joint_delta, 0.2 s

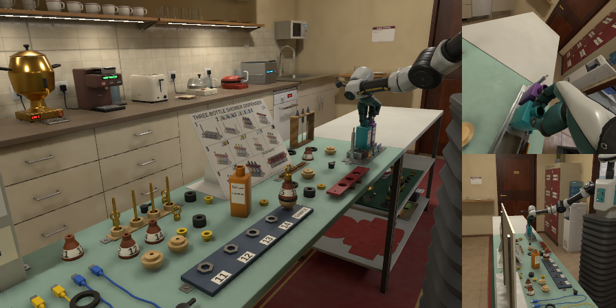R joints 31 45 35 0 -70 84, 337 -755 141, 1 -1 -100, -33 -94 1, 18, tips 16 27 124, 24 59 125, 6 60 124, -10 43 56, -22 42 51. Torso joints 459. Base. Camera 288 786 459, 39 -88 -29, -92 -39 -3

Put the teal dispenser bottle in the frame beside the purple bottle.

R474509548520467504485t503534486i497486494m500485493r499500499l501499501 B500500500
